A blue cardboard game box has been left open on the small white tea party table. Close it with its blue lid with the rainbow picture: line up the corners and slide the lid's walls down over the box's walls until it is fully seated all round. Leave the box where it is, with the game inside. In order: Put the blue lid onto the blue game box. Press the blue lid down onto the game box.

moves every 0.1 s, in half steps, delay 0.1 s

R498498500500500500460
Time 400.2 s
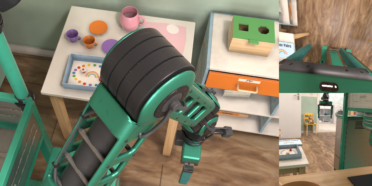C558 R542771355500600500484500401128e502608324

R492506513504500499460
R484520532512500498460
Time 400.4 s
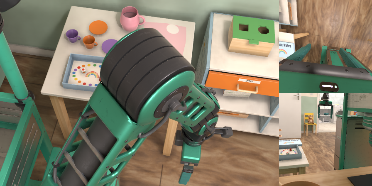C558 R542771356500600500484500401128e502608324

R473536553521500497500
R464546570527500496460
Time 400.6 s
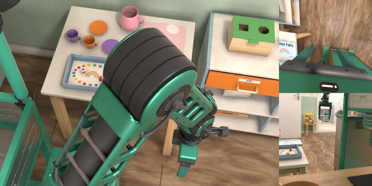C558 R540774359501600505484505401088e503609325

R458554585533500494460
R455560593537500493480
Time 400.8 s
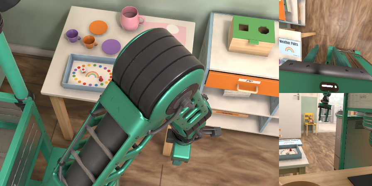C558 R536779367502599515485515402049e506611327

R457562595541500494500
R457562593541500494500
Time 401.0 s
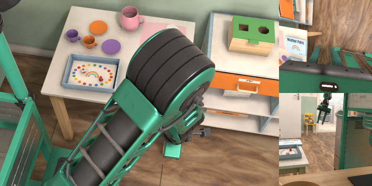C558 R532785377505596528485528405042e511616331

R460560589541500494500
R462560590543500494500
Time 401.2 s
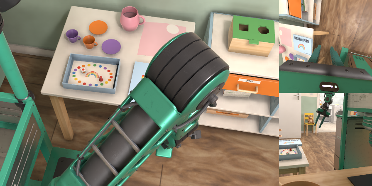C558 R529790384506592538486538409042e519623336

R464558584543500494500
R467554578541500494500e626668509
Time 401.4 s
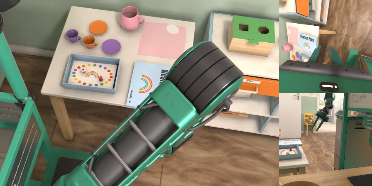C558 R524798395508584554487555417042e528634341

R470548573539500493500e610680507
R473546567537500493500e596692505
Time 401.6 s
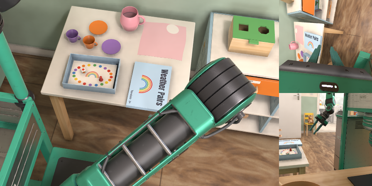C558 R521803403509576565488565425042e539649344

R476542559537500493500e588704492
R481540554535500495500
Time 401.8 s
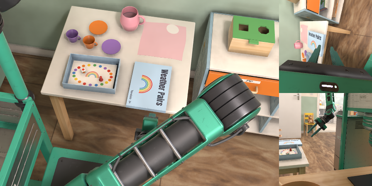C558 R518808409511567573490574434042e547666347

R485540550533502494500
R487534549533502494500
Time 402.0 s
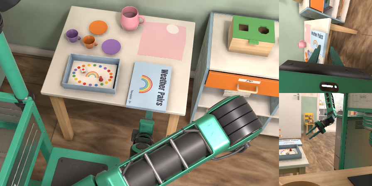C558 R516812414512558580491581442042e554685346

R486532544533500494500
R489528537531500494500e516672426
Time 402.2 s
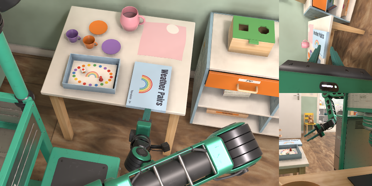C558 R515816419513550586492587451042e559705340

R490522529525500495500e507638430
R493512519519500496500e502594442
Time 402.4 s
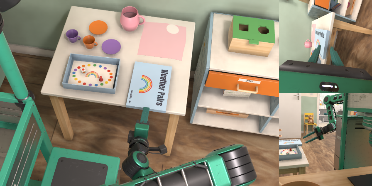C558 R514819423514541590493591459042e561723334

R494506511e502558456
R497502506506500497500e503534464
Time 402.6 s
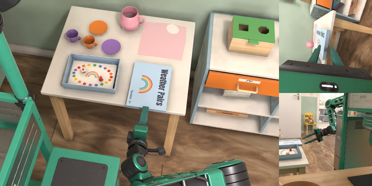C558 R513820425514536592494593464042e561733328

Re504520468
hold
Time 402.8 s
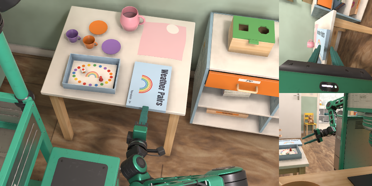C558 R513821425515535593495594466042e561737325

R498500500e504500482
hold
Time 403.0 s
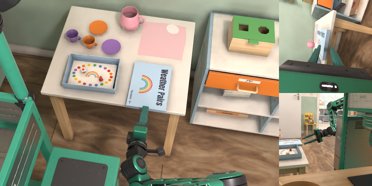C558 R513821425515534593495594466042e561739323

hold
hold
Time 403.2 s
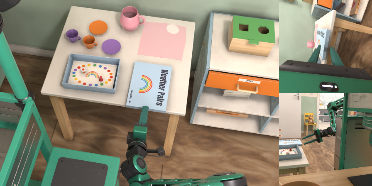C558 R513821425515534593495594466042e561739322

R498498500
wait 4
R496498499
hold
hold
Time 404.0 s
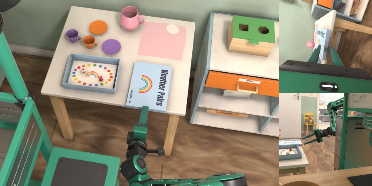C558 R513821425515534593495594466042e561739322

hold
R500504516
R502510533
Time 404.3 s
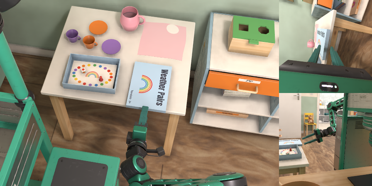C558 R513821425515534593495594466042e561740322

R503510537
R502508529
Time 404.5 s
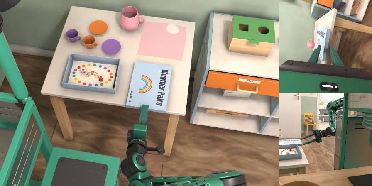C558 R513822428515534593495594466042e560739324

R502504516
hold
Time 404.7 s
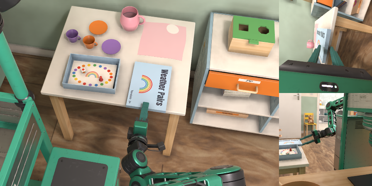C558 R514823431515534593495594466042e560739327

hold
R498498500500500500460
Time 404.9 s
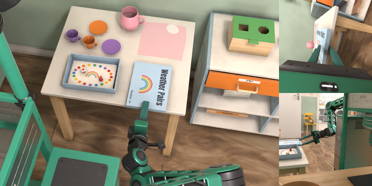C558 R514823432515534593495594466042e560739327

R498500500500500500460
R498500500500500500460
hold
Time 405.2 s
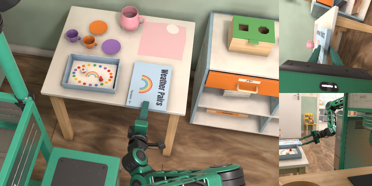C558 R514823432515534593495594466042e560739327

R498498500500500500480
hold
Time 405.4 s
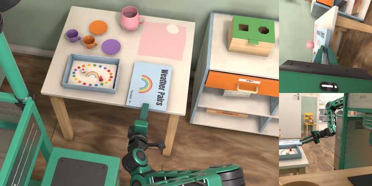C558 R514823432515534593495594466019e560739327

hold
hold
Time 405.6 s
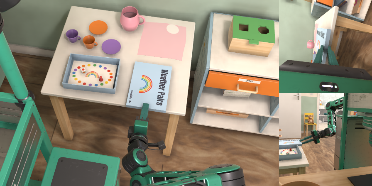C558 R514823432515534593495594467019e560739327

hold
hold
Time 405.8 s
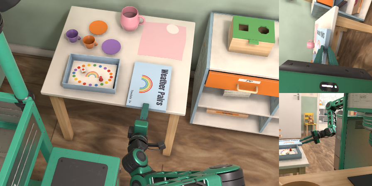C558 R514823432515533593495594467019e560739327

R498486500
R498470500
R498446502
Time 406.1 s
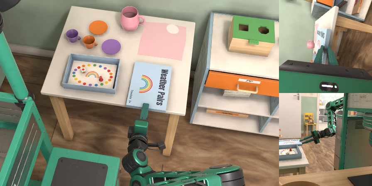C558 R514822432515534593495594467019e560739327

R496426501
R496410499e516420498
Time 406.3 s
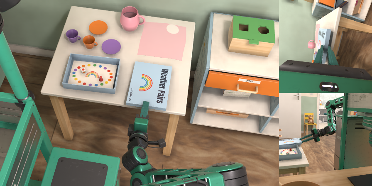C558 R514817432515534593495594466018e561734327

R498402500e514408498
R498414502
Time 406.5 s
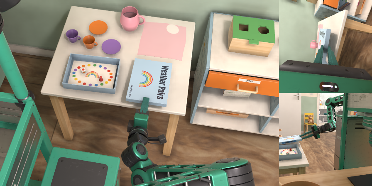C558 R514809432515535593495594466018e562727328

R498434502
R498464502
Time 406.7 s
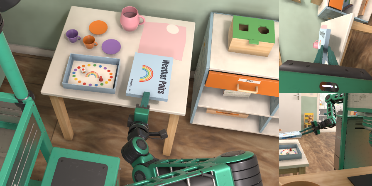C558 R514799432515535593495594465018e563717328

R498486500
hold
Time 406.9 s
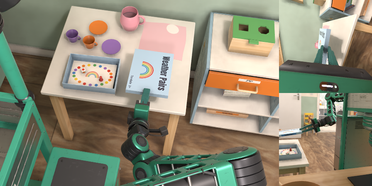C558 R514795432515535593495594466018e564713328

hold
R496498501502492498500
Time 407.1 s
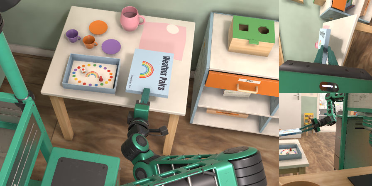C558 R514795432515535593495594466018e564713328

R495498503502482498500
R491498505500474498500
